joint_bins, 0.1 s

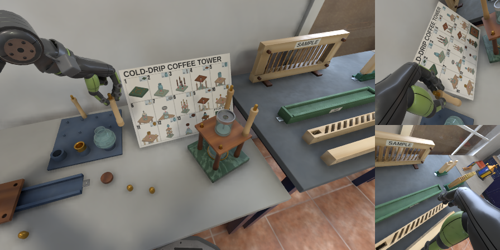R joints 92 63 -54 77 -128 101 -141, 521 -522 1091, -1 0 -100, 76 -65 0, 96, tips 15 -12 123, 21 106 124, 4 106 125, -13 107 122, -28 104 102. L joints 102 66 -87 114 89 -65 19, 469 226 987, 0 0 -100, -85 53 0, 12, tips 15 -34 124, 23 -60 125, 5 -61 125, -10 -43 56, -22 -42 50. Torso joints 336. Base. Camera 100 1 1302, 66 2 -75, 2 -100 0

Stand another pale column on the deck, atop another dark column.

128 128 128 128 128 128 128 255 128 128 128 128 128 128 128 128 128 128 128 128 128 128 128 131 118 127 132 125 127 139 1 128 128 128 128 128 128 128 128 128 128 128 128 128 128 128 128 128 128 128
